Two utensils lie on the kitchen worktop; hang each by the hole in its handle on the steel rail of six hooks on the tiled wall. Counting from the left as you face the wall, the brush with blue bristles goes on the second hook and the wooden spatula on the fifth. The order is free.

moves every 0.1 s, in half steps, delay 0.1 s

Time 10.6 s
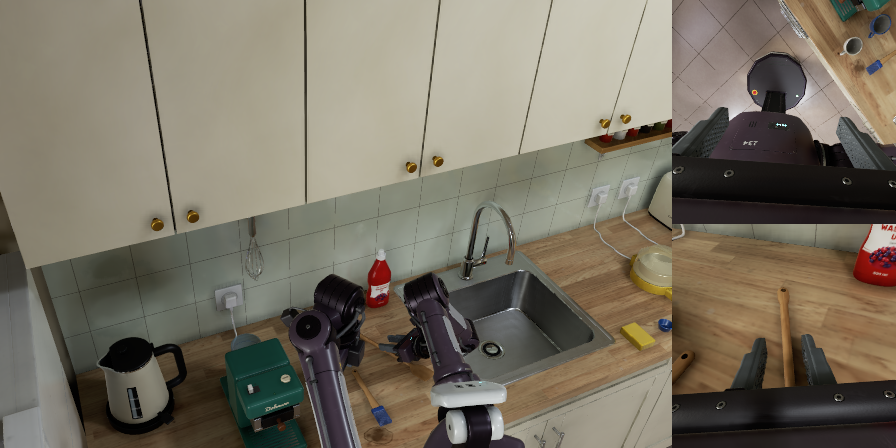C536 R545861595433550556564500577034e560761539 L504734446500600500536500593110e513713367

R495518509
R497526505
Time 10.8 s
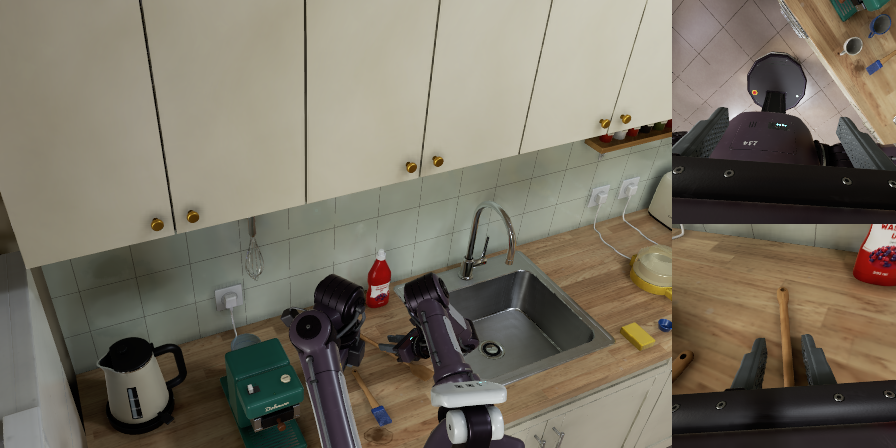C536 R544862596433550556564500577034e561763539 L504734446500600500536500593110e513713367

R500528500
R502520498
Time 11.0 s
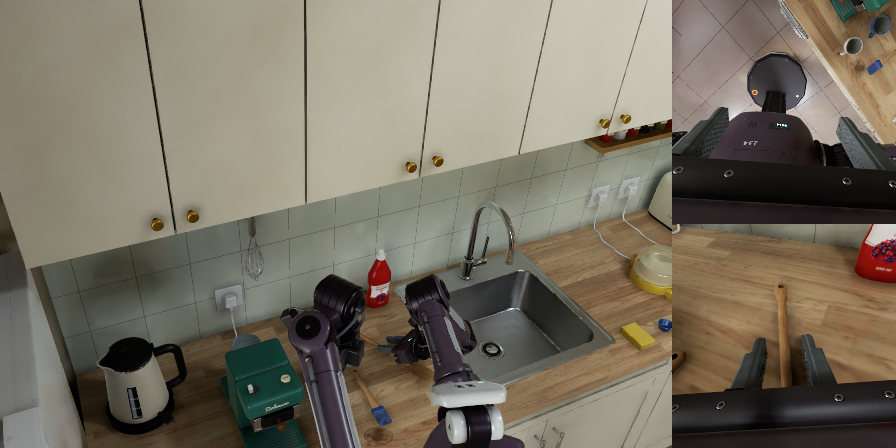C536 R543865597433550556564500577034e562765540 L504734446500600500536500593110e513713367

R502512498
hold
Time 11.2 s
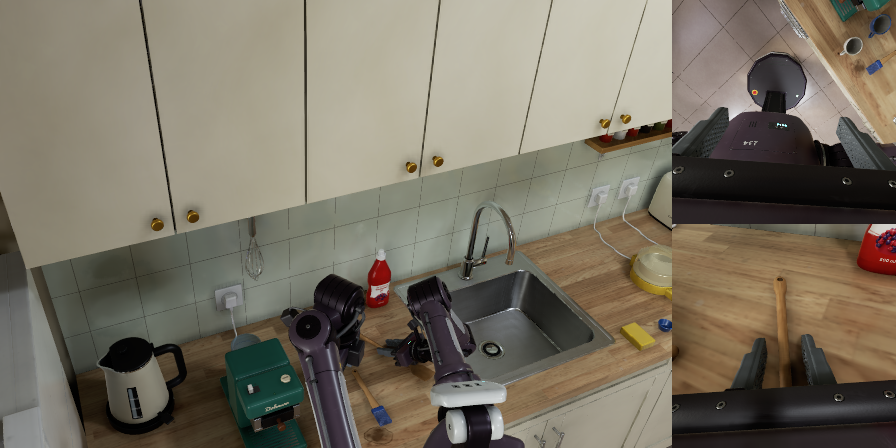C536 R544868597433550556564500577034e563766541 L504734447500600500536500593110e513713367

hold
R501498496500500500465 L501500496
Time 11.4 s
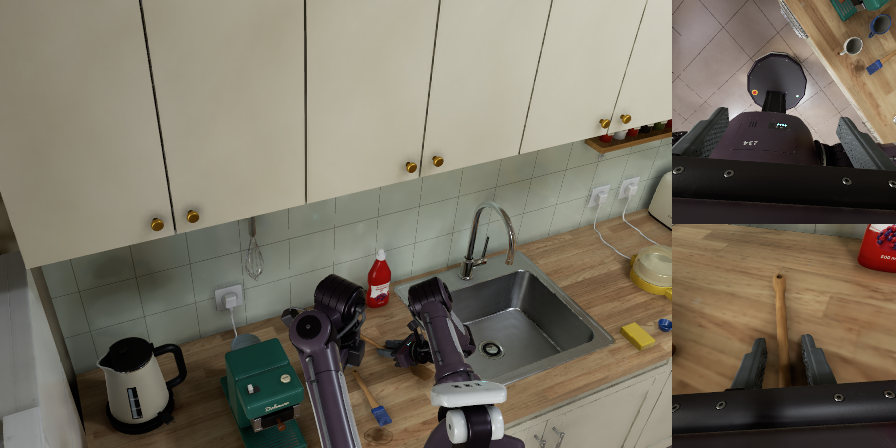C536 R544868597433550556564500577034e563766541 L504734446500600500536500593110e513713367

hold
hold
hold
